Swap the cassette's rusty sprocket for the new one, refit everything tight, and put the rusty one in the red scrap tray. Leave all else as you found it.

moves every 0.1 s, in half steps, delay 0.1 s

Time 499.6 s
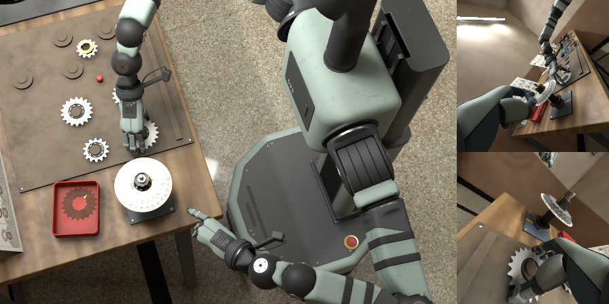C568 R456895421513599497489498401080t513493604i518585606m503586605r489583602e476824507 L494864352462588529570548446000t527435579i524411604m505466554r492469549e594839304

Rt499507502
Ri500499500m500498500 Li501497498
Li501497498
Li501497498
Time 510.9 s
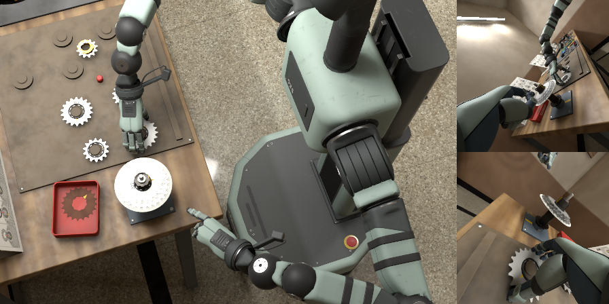C568 R456895421512599495489496401078t514495605i518584605m503586605r489584602e476825508 L493864352462588529570548446000t527435579i524411604m505466554r492469549e594839304

Ri500491502m500493501 Li501497498
Rr500496501 Li501496498
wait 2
R500496502
R500494502 Li500497498
Li500497498
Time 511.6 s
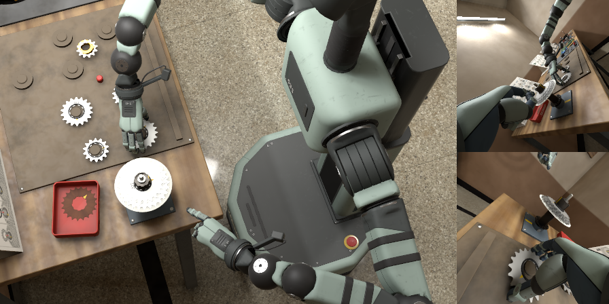C568 R456895421513599495489496401077t514495605i518583606m503586606r489583602e476824508 L493865352462588529570548446000t527435579i524411604m505466554r492469549e594839304

Li500497498
R502498502t497515502m501494500r501497500 Li500497498
Li501497498
Li501497498
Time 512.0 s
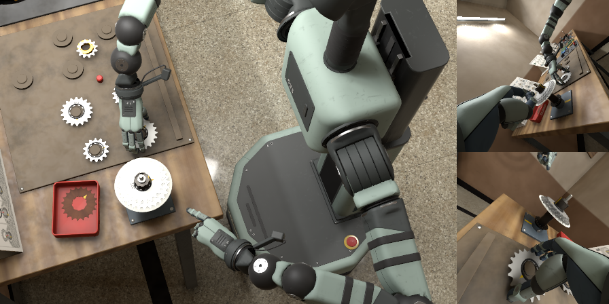C568 R456894421513599495489496401077t513495605i519583606m503586606r489583602e476824508 L493864352462588529570548446000t527435579i524411604m505466554r492469549e594839304

R500502502 Li501496498
Rt501514501m500495500
hold
Li500497498
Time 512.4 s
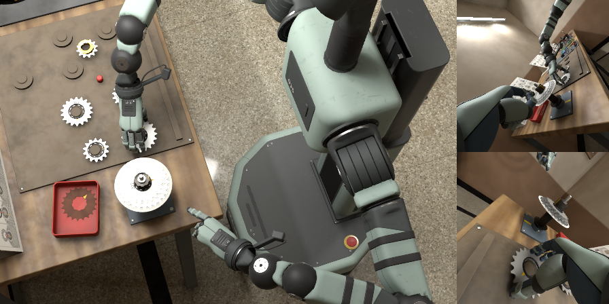C568 R456894421512599494489495401069t513500605i518579607m504585605r489581602e476824508 L494864352462588529569548446000t527435579i524411604m505466554r492469549e594839304

R502506502t500511501m500493501r500498500 Li500497498
Ri500496500r500497500 Li500497498
R502498502500500500500t500508500i499495500m500495500 Li500497498
Rr500498500 Li501497498
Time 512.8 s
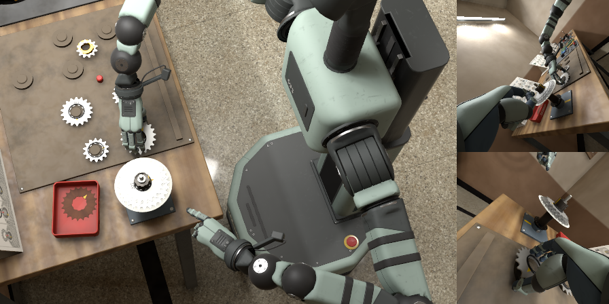C568 R455894421512599494489495401057t513508606i518576607m504581606r490579602e476824508 L493865352462588529570548446000t527435579i524411604m505466554r492469549e594839304

Rr500498500 Li501497498
Rt500505499i500496499m500497500 Li501496498
R502498502500500500500r500498500
Rt500505499i500496499m500496500r500498500
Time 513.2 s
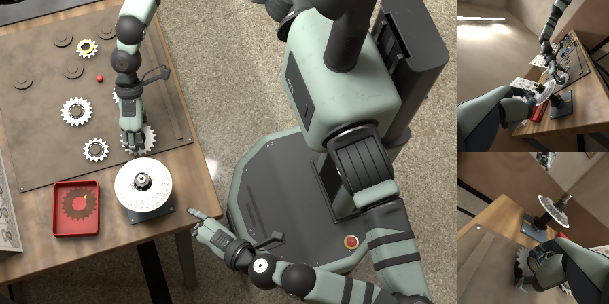C568 R456894421512599494489495401050t513512605i517572606m504578605r490577602e476824508 L493864352462588529570548446000t527435579i524411604m505466554r492469549e594839304

Rt500509498i500493499m500492500 Li500497498
Rt500510498i500493499m500491499r500498500 Li500497498
Rt500511498i500492499m500490499r500498500 Li500497498
Rt500504499i500498500m500495500r500501500 Li500497498
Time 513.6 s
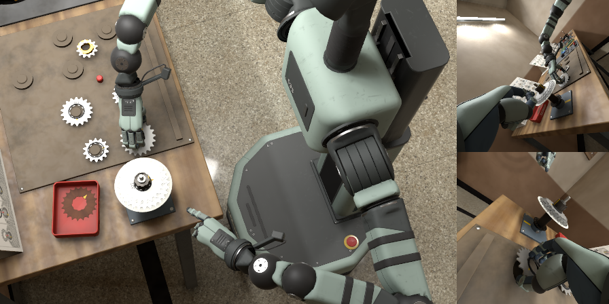C568 R456893421512599493489495401040t513517604i517567605m504573605r490575602e476824508 L494864352462588529569548446000t527435579i524411604m505466554r492469549e594839304

R500504502t500489501i500510501m500506501r500508500 Li500497498
Rt500475499i500519499m500516500r500514499 Li501497498
Rt500473498i500521498m500519499r500512499 Li501496498
Rt500479497i500515497m500514498r500509499
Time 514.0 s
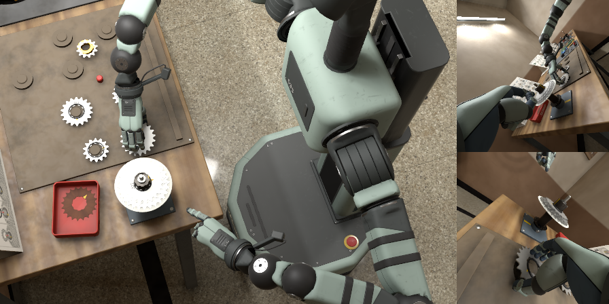C568 R455894421512599494489495401075t513497604i517583605m504586605r490587602e476824508 L493865352462588529570548446000t527435579i524411604m505466554r492469549e594839304

Rt500490498r500506499
Rm500502500 Li500497498
Li500497498
Li500497498
Li501497498
Li501497498
Li501497498
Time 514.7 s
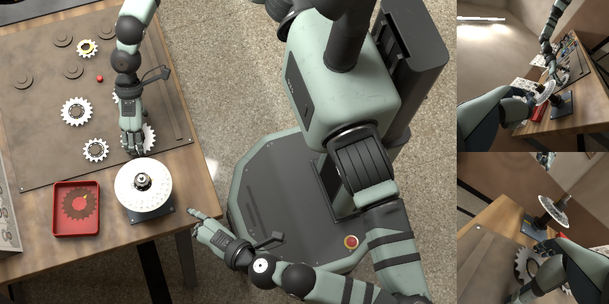C568 R455894421512599494489495401081t513487602i517591603m504592604r490592601e476824508 L493864352462588529570548446000t527435579i524411604m505466554r492469549e594839304

Li500496498
R502494502
R502488502502502500500
R502488500504506501500
R502494498505512505500
R502498498506520509500
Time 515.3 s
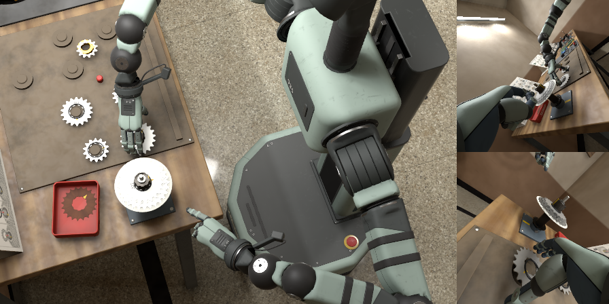C568 R455892421512599495487497401081t513487602i517591603m504592604r490592601e476823508 L493864352462588529570548446000t527435579i524411604m505466554r492469549e594839304

R501498496508528513500 Li501497498
R501498496510530515500 Li501497498
R501500494510530513500 Li501497498
R499502496510528511500 Li500497498
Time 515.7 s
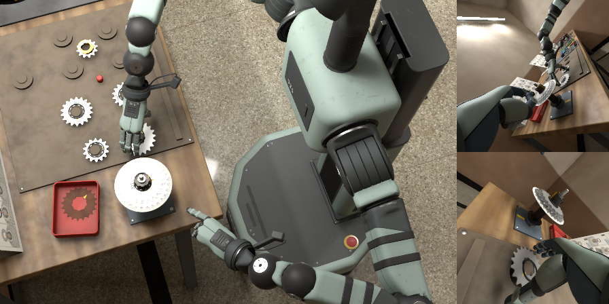C568 R455892420502600501466501406081t513487602i517591603m504592604r490592601e475820506 L493864352462588529570548446000t527435579i524411604m505466554r492469549e594839304

R500502498508520509500 Li500497498
R502504498505512505500 Li500497498
R502508498 Li500496498
R500510500500502502500
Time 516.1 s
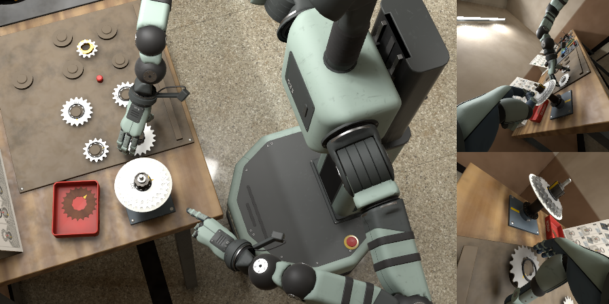C568 R455893419497600506453503412081t513487602i517591603m504592604r490592601e474819502 L493865352462588529570548446000t527435579i524411604m505466554r492469549e594839304

R500512502
R502510502 Li501497498
Li501497498
Li501497498
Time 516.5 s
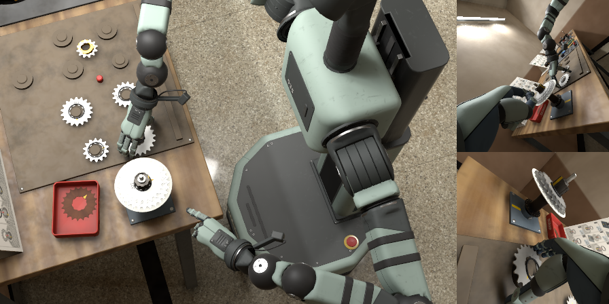C568 R454895419496600506453503412081t513487602i517591603m504592604r490592601e474820501 L493864352462588529570548446000t527435579i524411604m505466554r492469549e594839304

Li500497498
Li500497498
R503500504 Li500497498
R503500506 Li501496498
R503500508m500499500
R503500508
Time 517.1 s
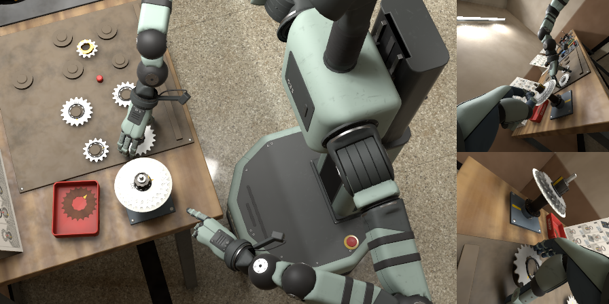C568 R455895419496600505453503412081t513487602i517591603m504593604r490592601e474820502 L493865352462588530570548446000t527435579i524411604m505466554r492469549e594839304

R503500508
R505500507 Li500497498
R505500507m499498500 Li500497498
R503500508 Li500497498
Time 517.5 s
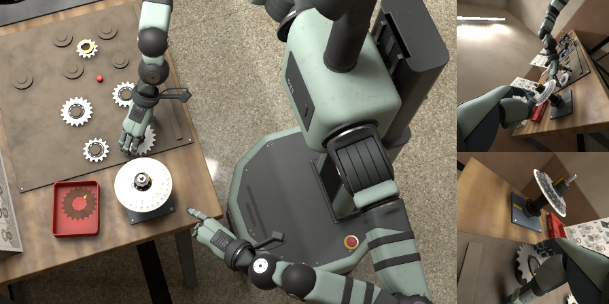C568 R455895420496600505453503412081t513487602i517592603m503593604r490592601e474820503 L493865352462588529570548446000t527435579i524411604m505466554r492469549e594839304

R503500508i501499501m500498501 Li500497498
R503500508m500498501 Li501497498
R503500508 Li501497498
R505500507m500497501 Li501497498
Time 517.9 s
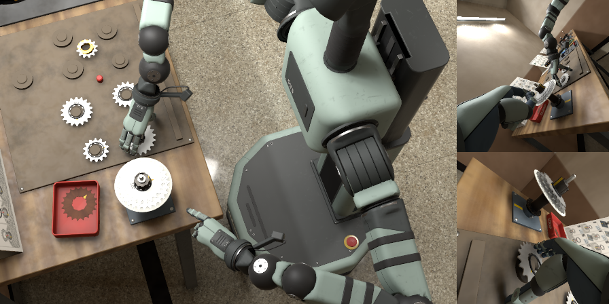C568 R456895421496600505453503412081t513487602i518593603m503593604r490592601e475820504 L493865352462588530570548446000t527435579i524411604m505466554r492469549e594839304

R500500502500500500500i500497501m500496501 Li500496498
R500500500
Rm500495501
hold
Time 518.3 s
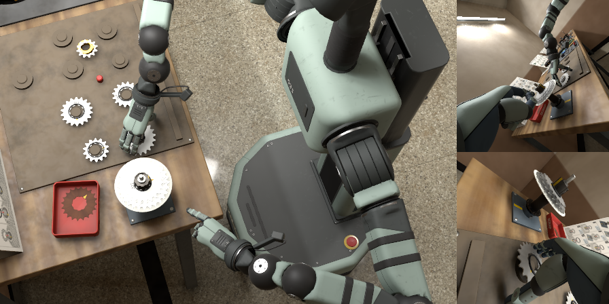C568 R455895421496600505453502412081t513487602i518591603m503592604r490592601e475820504 L493865352462588530570548446000t527435579i524411604m505466554r492469549e594839304

Li501497498
Ri499498501m501496501 Li501497498
Li501497498
R502500502 Li500497498
R500498500m501495501 Li500497498
R500496500i500498500 Li500497498
R500494500i500498500m501496500 Li501496498
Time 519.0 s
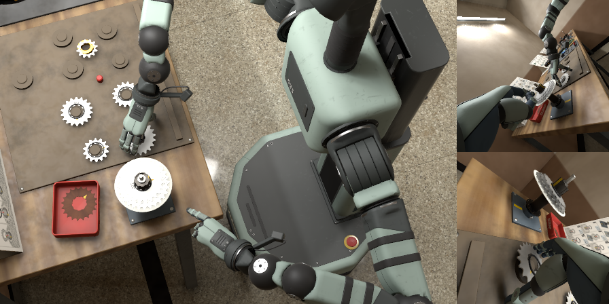C568 R455895421496600505453503412081t513487602i517590604m503592605r490592601e475820504 L493865352462588529570548446000t527435579i524411604m505466554r492469549e594839304

R500494500i500499499
R500494500i500501498m500499500
R500492500i500503497m499503500 Li500497498
R502488500i500503498 Li500497498
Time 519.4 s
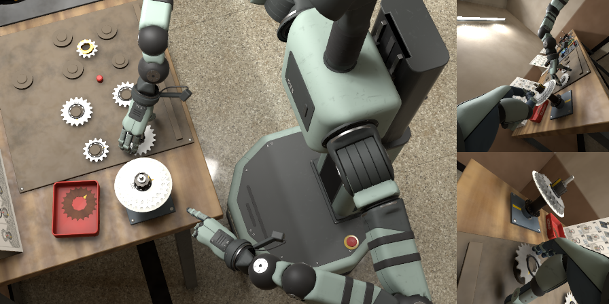C568 R455894420496600505453503412081t513487602i517588604m504588605r490592601e475819503 L493864352462588529570548446000t527435579i524411604m505466554r492469549e594839304

R502480502 Li500497498
R503472504i500502501 Li500497498
R503464504 Li501497498
R503464504 Li501497498
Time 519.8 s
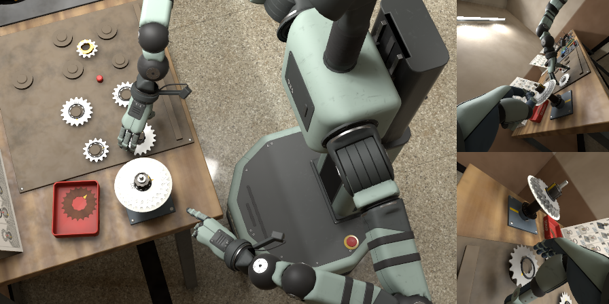C568 R455889420496600505453503412081t513487602i517592603m503591605r490592601e476815504 L493865352462588529570548446000t527435579i524411604m505466554r492469549e594839304

R503478504 Li501496498
hold
R500498502
Li500497498
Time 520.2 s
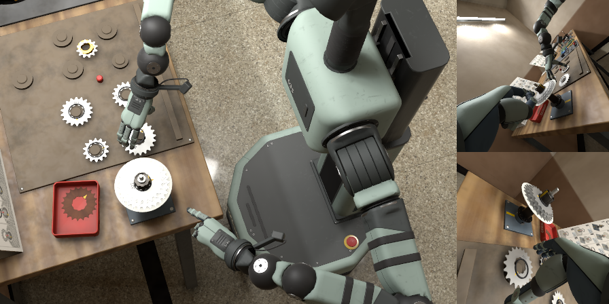C568 R456885421496600505453503412081t513487602i517591603m503591605r490592601e476814504 L493864352462588529570548446000t527435579i524411604m505466554r492469549e594839304

Li500497498
Li500497498
Rm500499500 Li500497498
Rt500501500i499500500m500484499r500491502 Li500497498
Ri497499500m500459487r500468498 Li501497498
Rt500502501i496498500m501451468r501447477 Li501496498
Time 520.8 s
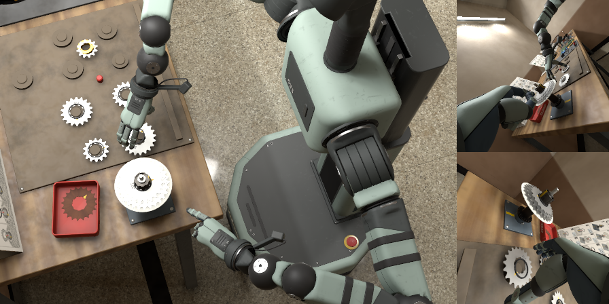C568 R455885421496600505453503412081t513488602i517591603m503582604r490587602e476814504 L493865352462588529570548446000t527435579i523411604m505466554r492469549e594839304

Rm502464464r502452456
Rm502484474
Ri499500500m501496489 Li500497498
Rm500498494 Li500497498
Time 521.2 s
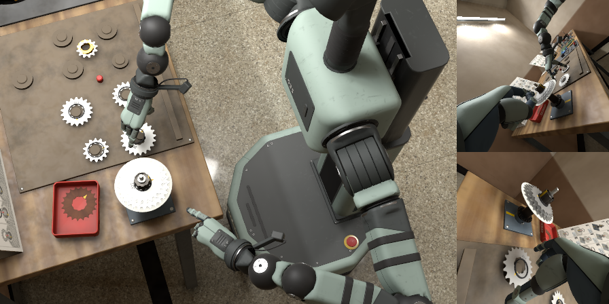C568 R455885421496600505453503412061t513489603i513589604m505537568r491533561e476814504 L493864352462588529570548446000t527435579i524411604m505466554r492469549e594839304

Rm500500495r500501496 Li500497498
Li500497498
Li501497498
Rr500500499 Li501497498
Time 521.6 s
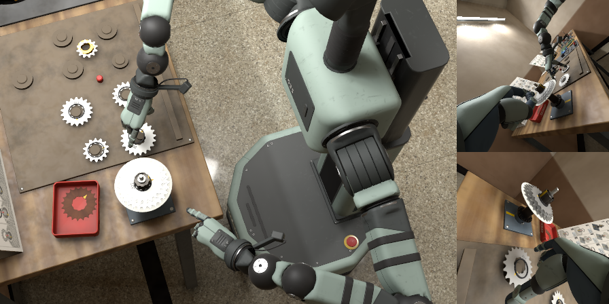C568 R455885421496600505453503412061t513489603i513589604m505537563r491534557e476814504 L493865352462588529570548446000t527435579i524411604m505466554r492469549e594839304

Li501496498
hold
hold
Li500497498
Li500497498
Li500497498
Li500497498
Li501497498
Li501497498
Li501496498
hold
hold
hold
Li500497498
Li500497498
Li500497498
Li500497498
Li500497498
Li501497498
Li501496498
hold
hold
Li500497498
Li500497498
Li500497498
Li501497498
Li501497498
Li501497498
Li500496498
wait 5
Li501497498
Li501497498
Li501497498
Li500497498
Li500497498
Li500497498
Li500497498
Li501496498
hold
hold
Li500497498
Li500497498
Li500497498
Li500497498
Li501497498
Li501497498
Li501496498
hold
hold
R496502499502484498500t500501500i500496501 Li500497498
R489504496501466494500t500504501i500490499 Li500497498
R485506492501452492500t500507501i500488495 Li500497498
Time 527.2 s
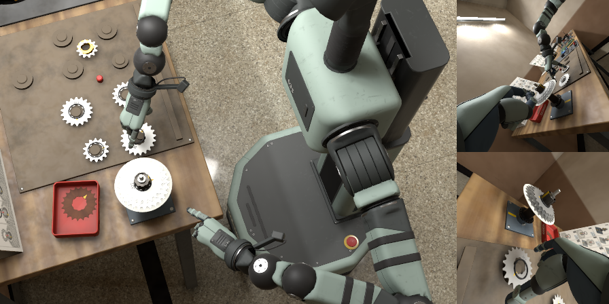C568 R454886420498600506464505407057t513491604i513584604m505537562r491534556e476815504 L494864352462588529570548446000t527435579i524411604m505466554r492469549e594839304

R482506491500444490500t500509498i500488490 Li500497498
R480508491500438490500t500510493i500490488e484510462 Li500497498
R480508489500438490500t500511488i500496494 Li501497498
R480508489500438490500t500510490 Li501496498
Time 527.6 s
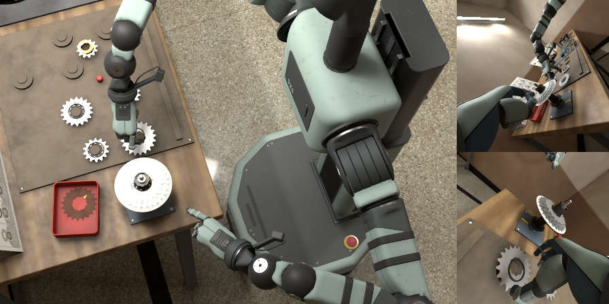C568 R450888418503600507509506401037t513504598i513570593m505537562r491534556e473816496 L493864352462588529570548446000t527435579i524411604m505466554r492469549e594839304

R480508489502438489500t499503500i500496498m500500499r500500499
R480508489502436489500t499498500i500499498m500499500r501500500
R482508489502438489500t500501497i500501500m500500501r501500500
R486508490501444492500t500504497i500498500m500500499r500500499 Li500497498
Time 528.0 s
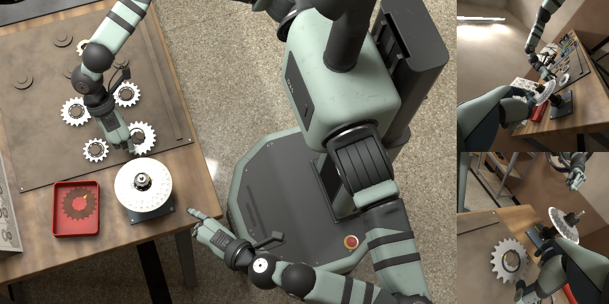C568 R445890415507599511554505416033t513507595i513569592m505536562r492534555e470814474 L493865352462588529570548446000t527435579i524411604m505466554r492469549e594839304

R491506491501452492500t500500499i500501500m500501500r499500500 Li500497498
R498510490501466494500t500501498i500500499 Li500497498
R506514487500482498500m500500501r500500501 Li500497498
R512520488 Li501497498
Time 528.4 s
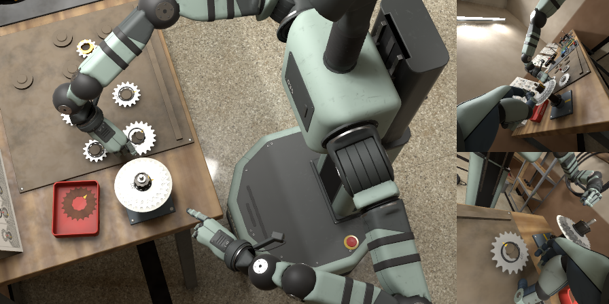C568 R444893412508599513575503433031t513509592i513569591m505537562r491534555e472817458 L493865352462588530570548446000t527435579i524411604m505466554r492469549e594839304

R516520489 Li501497498
R513512494500500500500 Li501496498
R506502499
hold
